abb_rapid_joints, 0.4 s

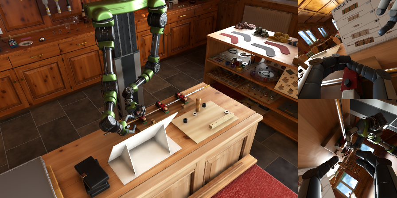R joints 30 31 63 37 -109 -160, 517 -320 982, -46 82 -33, -60 -1 80, 41, tips 0 -30 145, 12 29 147, -12 29 147. L joints -69 9 78 -58 -46 137, 464 -209 948, 98 18 -11, 9 -84 -53, 0, tips 0 7 128, 12 -2 127, -12 -12 132. Torso joints 690. Base. Camera 1543 -829 1967, -69 43 -58, 57 82 -6
T_ROB_R: MoveAbsJ [29.7,31.0,62.7,37.2,-109.4,-160.1], vmax, fine, tool0;
T_ROB_R: g_MoveTo 41.4;
T_ROB_R: Set_thumb [0.0,-29.9,145.4];
T_ROB_R: Set_index [11.5,28.7,146.5];
T_ROB_R: Set_middle [-11.5,28.6,146.5];
T_ROB_L: MoveAbsJ [-68.9,9.3,77.5,-57.5,-46.0,137.1], vmax, fine, tool0;
T_ROB_L: g_MoveTo 0.0;
T_ROB_L: Set_thumb [0.0,7.4,127.9];
T_ROB_L: Set_index [11.5,-1.5,127.3];
T_ROB_L: Set_middle [-11.5,-12.2,132.1];
Set_torso [689.8];
Set_base [0.0,0.0,0.0];

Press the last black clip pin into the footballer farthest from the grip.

T_ROB_R: Set_thumb [0.0,-30.2,145.9];
T_ROB_R: Set_index [11.5,28.5,147.0];
T_ROB_R: Set_middle [-11.5,28.4,147.1];
T_ROB_L: MoveAbsJ [-68.9,9.2,77.3,-57.8,-45.9,137.4], vmax, fine, tool0;
T_ROB_L: g_MoveTo 12.6;
T_ROB_L: Set_thumb [0.0,17.6,128.6];
T_ROB_L: Set_index [11.5,-14.6,128.3];
T_ROB_L: Set_middle [-11.5,-20.6,131.0];
Set_base [0.1,0.1,0.0];
